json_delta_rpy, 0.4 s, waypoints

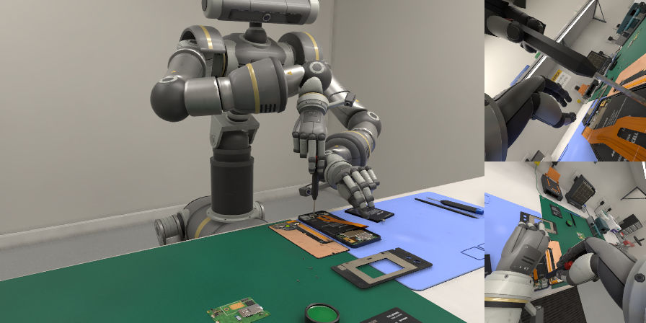R 674 -138 114, 1 0 -100, 76 -65 1, 3, tips 13 31 104, 21 46 105, 5 47 105, -9 36 47, -18 35 43. L 780 -107 56, 82 -10 -57, -48 43 -76, 19, tips 13 -24 104, 20 -55 105, 6 -55 105, -8 -34 56, -18 -32 50. Camera 1250 -619 298, -86 46 -23, 48 88 0

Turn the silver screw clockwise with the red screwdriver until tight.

{"right": {"position": {"x": 1.9, "y": 1.9, "z": 1.0}, "rotation": {"roll": -0.2, "pitch": 0.1, "yaw": 39.9}, "grip": 0.00, "thumb": {"thumb_x": 1.7, "thumb_y": 9.3, "thumb_z": -3.1}, "index": {"index_x": -1.7, "index_y": -5.7, "index_z": -2.1}, "middle": {"middle_x": -0.3, "middle_y": -4.5, "middle_z": -1.9}, "ring": {"ring_x": 0.8, "ring_y": -0.7, "ring_z": 0.7}, "little": {"little_x": 0.6, "little_y": -1.0, "little_z": 0.9}}, "left": {"position": {"x": -0.1, "y": 0.4, "z": -0.3}, "grip": 0.25, "thumb": {"thumb_x": 0.4, "thumb_y": 0.8, "thumb_z": 0.0}, "index": {"index_x": 0.7, "index_y": 0.2, "index_z": -0.2}, "middle": {"middle_x": 0.0, "middle_y": -0.1, "middle_z": 0.0}, "ring": {"ring_x": 0.0, "ring_y": -0.1, "ring_z": -0.5}, "little": {"little_x": 0.2, "little_y": 0.1, "little_z": 0.0}}}
